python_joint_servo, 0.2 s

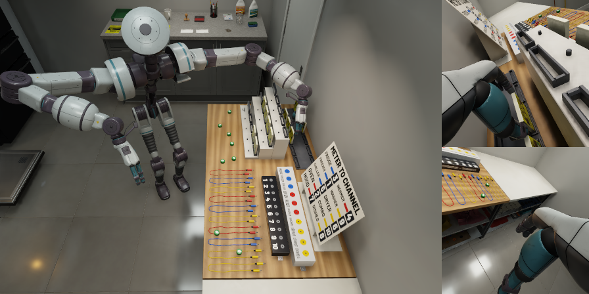R joints -5 115 22 135 63 -52 72, 579 -308 1097, 0 0 -100, 100 0 0, 119, tips 21 -14 152, 30 130 154, 6 130 155. L joints 80 84 -68 73 124 -57 -49, 641 701 963, -5 -13 -99, -89 46 -2, 50, tips 21 -10 153, 21 -106 155, 9 -55 93. Torso joints 486. Base. Camera 1521 -386 2194, -58 35 -73, 51 86 1
right.servo_j([-0.082, 2.007, 0.377, 2.349, 1.107, -0.902, 1.263])
right.gripper.move(0.119)
right.move_thumb(0.021, -0.014, 0.152)
right.move_index(0.030, 0.130, 0.154)
right.move_middle(0.006, 0.130, 0.155)
left.servo_j([1.399, 1.458, -1.185, 1.276, 2.156, -0.991, -0.862])
left.gripper.move(0.050)
left.move_thumb(0.021, -0.010, 0.153)
left.move_index(0.021, -0.106, 0.155)
left.move_middle(0.009, -0.055, 0.093)
torso.move(0.486)
base.move(0.000, 0.000, 0.000)

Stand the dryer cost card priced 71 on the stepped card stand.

left.servo_j([1.399, 1.458, -1.184, 1.277, 2.155, -0.991, -0.861])
left.gripper.move(0.046)
left.move_thumb(0.021, -0.015, 0.153)
left.move_index(0.021, -0.100, 0.155)
left.move_middle(0.009, -0.055, 0.092)
